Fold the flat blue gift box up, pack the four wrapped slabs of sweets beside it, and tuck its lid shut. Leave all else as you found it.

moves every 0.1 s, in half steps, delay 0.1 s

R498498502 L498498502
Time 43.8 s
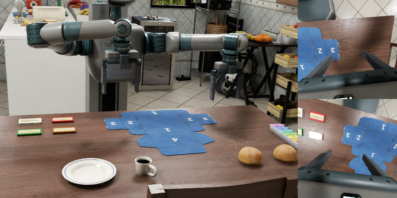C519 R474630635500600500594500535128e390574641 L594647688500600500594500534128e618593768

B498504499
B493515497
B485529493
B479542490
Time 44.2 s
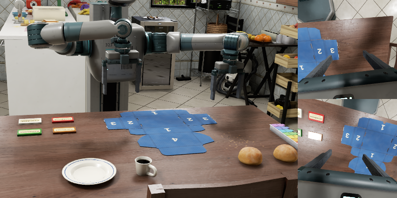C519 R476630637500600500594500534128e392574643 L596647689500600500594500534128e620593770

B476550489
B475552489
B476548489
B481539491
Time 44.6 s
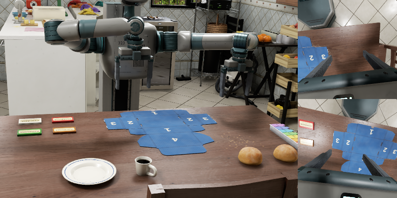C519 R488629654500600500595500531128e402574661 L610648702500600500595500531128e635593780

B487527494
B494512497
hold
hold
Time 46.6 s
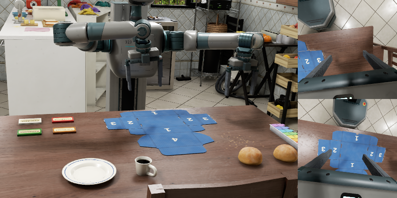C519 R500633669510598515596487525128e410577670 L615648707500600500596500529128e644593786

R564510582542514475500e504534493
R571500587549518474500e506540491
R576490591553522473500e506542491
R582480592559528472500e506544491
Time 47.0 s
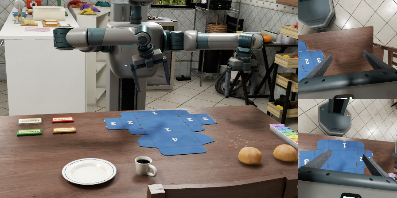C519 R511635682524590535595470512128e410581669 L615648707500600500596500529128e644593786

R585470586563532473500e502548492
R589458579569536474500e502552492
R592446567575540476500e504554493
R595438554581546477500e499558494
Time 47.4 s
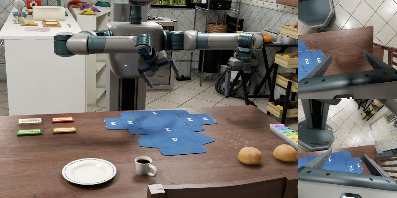C519 R525630695544570557589458484128e411588668 L615648707500600500596500529128e644593786

R595432533584550482500e501564494
R596430511589556485500e501566496 Le499498496
R594432484592558490500e501570496
R592440457597562497500e500568498
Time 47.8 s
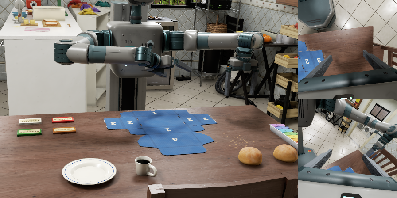C519 R540620701566536566575466443128e411596667 L615648707500600500596500529128e644592786

R585456429600566502500e500570500
R578480405605568509500e500574502
R569508384607570516500e499576504
R558542369610570522500e499576506
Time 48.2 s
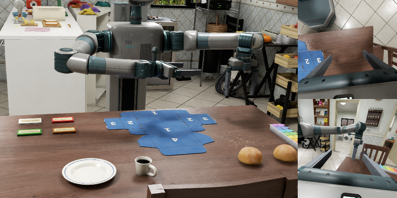C519 R554614690587505550549507413128e411606667 L616648707500600500596500529128e644592786

R546574365612568529500e498576508
R533602370617566534500e500572508
R523620388625560538500
R514626411635556540500
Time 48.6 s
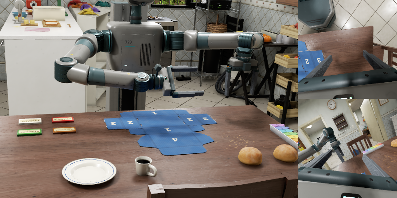C519 R562625669599499516513565425128e410616668 L615648707500600500596500529128e644592786

R508620438645550538500
R504602464650546535500
R498582481651542529500
R492562492648540527500
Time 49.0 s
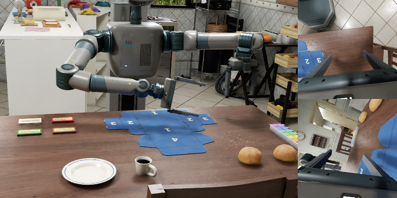C519 R563643659599516494483598494128e412625669 L615648707500600500596500529128e644592786

R484542497642540523500
R479526502635540522500e507480495
R474514508628538522500
R472504516622536521500
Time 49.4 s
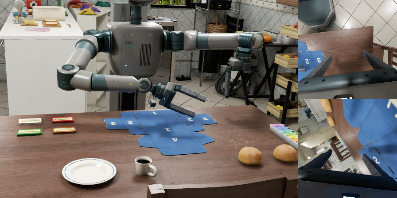C519 R561650658594534493480571568128e413625669 L615648707500600500596500529128e644592786

R470498526620534522500e499464494
R468492534616534524500
R464486541606530530500
R457484546590524536500
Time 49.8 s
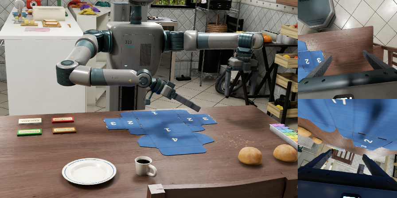C519 R557650661588547502491512599128e412620668 L615648707500600500596500529128e644592786

R453484539561512538500e511466494
R449486526530500539500e515472495
R448490513504488538500e519480496
R447492500488482534500e519480496
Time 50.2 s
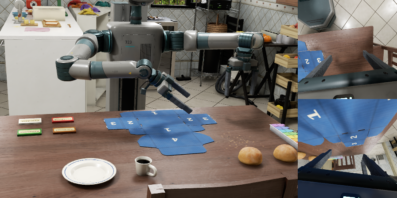C519 R550648667578561514499479598128e413614668 L615648707500600500596500529128e644592786

R446492492481478533500e521482497
R447492488477478530500e521480497
R448490486477478528500e517484498
R448488486478480526500e517484498
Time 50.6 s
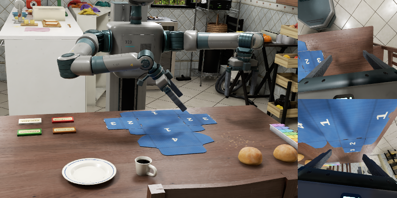C519 R542647666564575515491487599128e415611667 L615648707500600500596500529128e644592786

R450488487482482525500e517484498
R452486487485482523500e517482498
R456488488487484522500e513488499
R461486489488486518500e513488499
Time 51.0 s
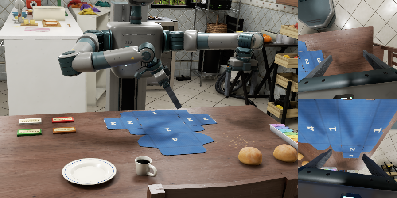C519 R534646663552584513482495598128e417608667 L615648707500600500596500529128e644592786

R465488492488488516500e513490499
R469488493491490512500e513492499
R475490494494492511500e508498500
R479492495496494507500
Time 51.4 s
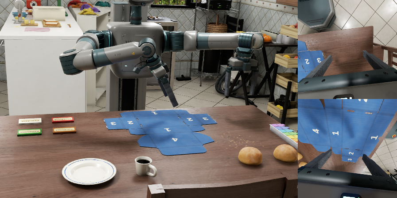C519 R529644662544589512476499597128e418607666 L615648707500600500596500529128e644592786

R484496498497496505500
hold
hold
hold
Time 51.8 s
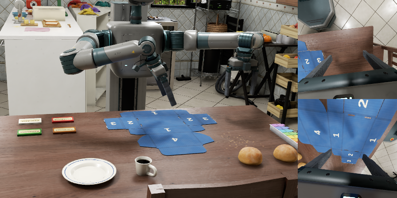C519 R527644661541590511474500597128e418606666 L615648707500600500596500529128e644592786

hold
hold
R498496502
R497496503
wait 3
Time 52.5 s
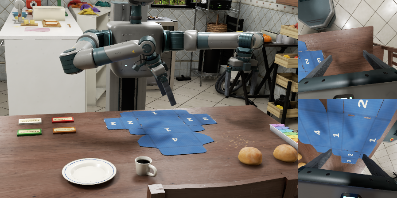C519 R527643662541591511474500597128e418606666 L615648707500600500596500529128e644592786

R496516501500500500460 L463504500500500498460
R496536501500500500460 L427512498500502498460
R496552501500500500460 L386522497501502496460
R496558501500500500460 L362528496501502496460
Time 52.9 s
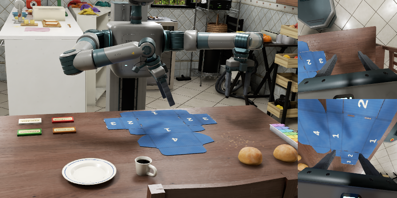C519 R527646662541591511474500597087e418607667 L610649707501600500596499529088e644592784

R498560502498500500460 L349530495501502496460
R497558503 L343530496501502496460
R498542502 L343532496501504496460
L343532496500504498487e448500384
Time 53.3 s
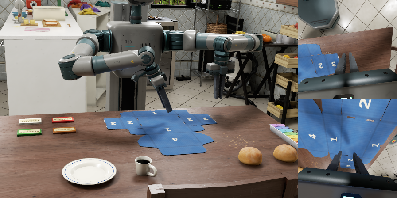C519 R527656662541591511474500597046e417613667 L587654706504600501596496528000e640592772

L355528497500502498500e441494387
L373524499502502498500
L412516499
L451508501
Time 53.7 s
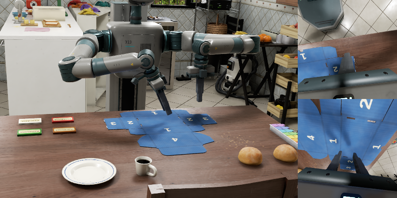C519 R527658662541591511474500597046e417615667 L565658705506600501596494526000e632592754

hold
hold
L498498502
hold
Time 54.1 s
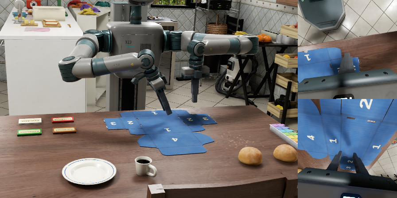C519 R527658662541591511474501597046e417615667 L561659705505600502596495526000e629592750

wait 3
L498496502
hold
hold
R498530502 L496512501
R496558499 L492526498498500500500
R494572499 L488540497
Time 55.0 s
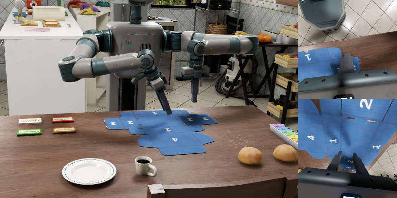C519 R527658662541591510474501597046e417615667 L561659705505600502596495526000e628592750

R494564499 L487542495
R496552499500500500500 L491530496
R498542502e503518503 L494516499
R498528502
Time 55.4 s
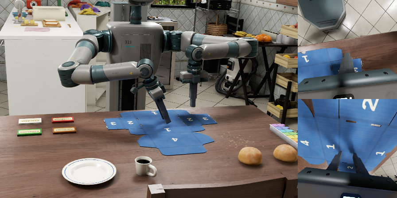C519 R526669661541591511474500597046e416622668 L559666704505600501596495526000e628595748

hold
hold
hold
hold
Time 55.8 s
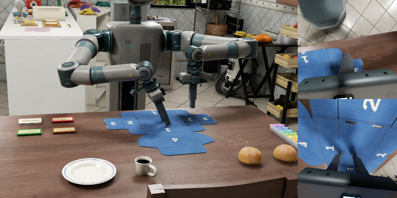C519 R526671661542590511474500597046e415622668 L559666704505600501596495526000e628596748

R498524502 L496524501
R500530502 L492544500
R500532502 L486546499
L485528495
L483510494
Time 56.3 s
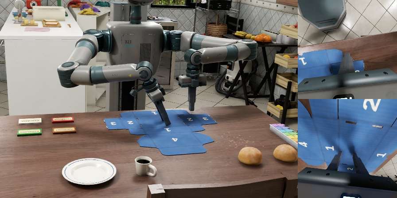C519 R526671661542590511474500597046e415622668 L558671704505600501596495526000e627599747

L483498494
L487490495
L491482496
L489474495
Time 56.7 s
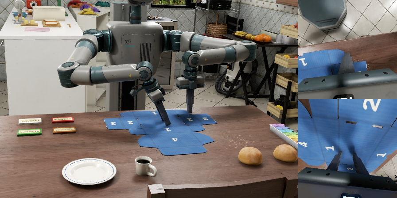C519 R526671661542590511474500597046e415622668 L556672704506600501596494526000e625600744

L487468495
L481462494
L475458492
L467456491
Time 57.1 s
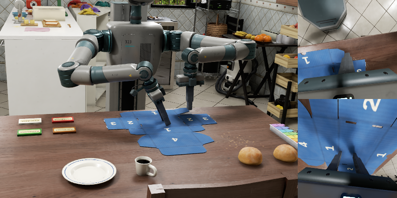C519 R526671661541590511474500597046e415622668 L555668703506600501596493526000e625597743

L457456489
L440464483498502510500
L427476480497502516500e472492469
L415494475493502521500e477506472
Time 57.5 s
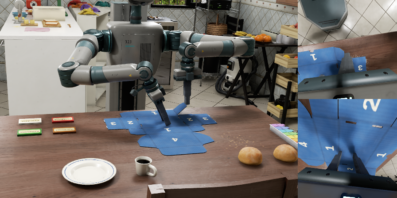C519 R526671661541590511474500597046e415622668 L551661702506600501596494526000e621593740

L413510477492500525500e482518478
L419522478492500529500
L428536482491500533500
L440550483492500529500
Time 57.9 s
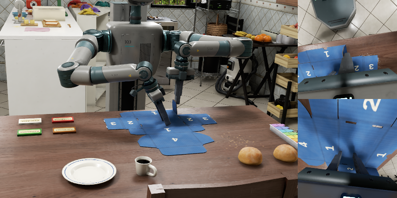C519 R526671661542590511474500597046e415622668 L537661699494600498596506526000e618595736

L456556486495500521500
L471544492497500514500
hold
L494510499
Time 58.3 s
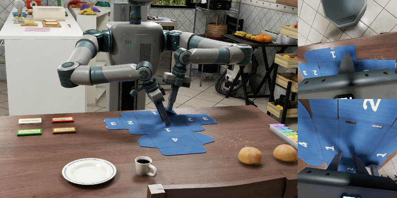C519 R526671661542590511474500597046e415622668 L529669696481598495595519525000e618603736

hold
hold
L513476505501500494500
L529454508503500488500
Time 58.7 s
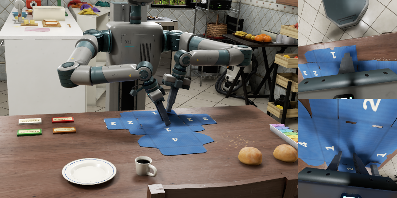C519 R526671661542590511474500597046e415622668 L529670696480598494594521525000e619605736

L548440513507500477500
L564444516508500471500
L578464517508500471500
L591484514508500475500
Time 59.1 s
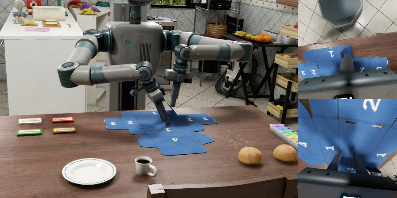C519 R526671661542590511474500597046e415622668 L535663698489599497596511526000e619598736

L611504496506500483500
L635518474503500488500e546500559
L653526458502500490500e549512564
L663530448502500492500e550514569
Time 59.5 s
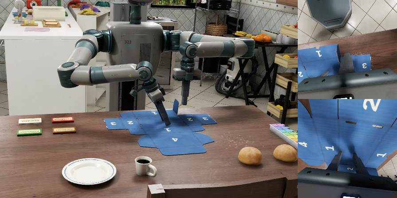C519 R526671661542590511474500597046e415622668 L551662698500600500597500526000e623595742

L665530446
L659532447501500494500
L618540456
L570546468
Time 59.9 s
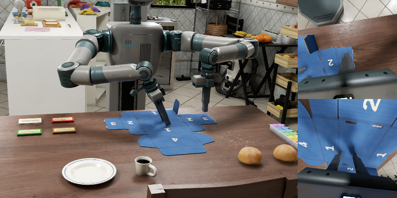C519 R526671661542590511474500597046e415622668 L576666690503600501597497526000e631597752

L531538480499500496500
hold
L503510495
L500504498
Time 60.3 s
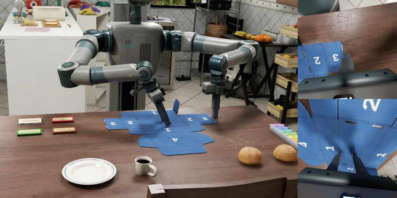C519 R526671661542590511474500597046e415622668 L585672686505600501596495526000e631601753

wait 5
L498502498
hold
hold
L493502496
